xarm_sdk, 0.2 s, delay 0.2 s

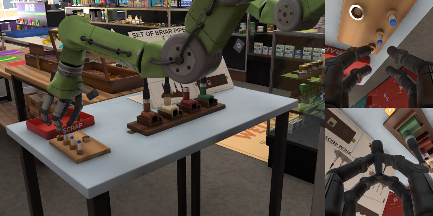R 543 -226 184, 25 24 -94, -71 71 0, 6, tips 19 -12 145, 18 10 146, -18 5 145, -18 -4 144. L 538 351 78, 33 15 -93, -42 91 0, 24, tips 18 20 147, 18 -20 146, -18 -20 146, -18 20 146. Base. Camera -317 713 401, 72 -61 -32, -66 -75 -3
right.set_servo_cartesian([542.9, -225.8, 184.3, -179.7, 20.0, -135.0])
right.set_gripper_position(43)
right.move_thumb(18.8, -11.8, 145.2)
right.move_index(18.4, 10.5, 146.1)
right.move_middle(-18.4, 4.5, 144.5)
right.move_ring(-18.4, -4.4, 144.5)
left.set_servo_cartesian([537.8, 351.2, 77.6, -179.7, 21.2, -155.3])
left.set_gripper_position(159)
left.move_thumb(18.5, 19.9, 146.5)
left.move_index(18.4, -19.7, 146.4)
left.move_middle(-18.4, -19.9, 146.3)
left.move_ring(-18.4, 19.6, 146.2)
base.move(0.0, 0.0, 0.0)

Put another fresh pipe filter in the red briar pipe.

right.set_servo_cartesian([543.8, -225.9, 183.7, -179.8, 20.0, -135.1])
right.set_gripper_position(0)
right.move_thumb(18.8, 19.3, 126.1)
right.move_index(18.4, -36.5, 107.1)
right.move_middle(-18.4, -36.3, 109.8)
right.move_ring(-18.4, 36.3, 109.8)
left.set_servo_cartesian([537.9, 351.7, 67.2, -180.1, 20.9, -155.4])
left.set_gripper_position(141)
left.move_thumb(18.4, 16.9, 146.5)
left.move_index(18.4, -17.7, 146.4)
left.move_middle(-18.4, -17.9, 146.3)
left.move_ring(-18.4, 17.6, 146.2)
base.move(0.1, 0.0, 0.0)
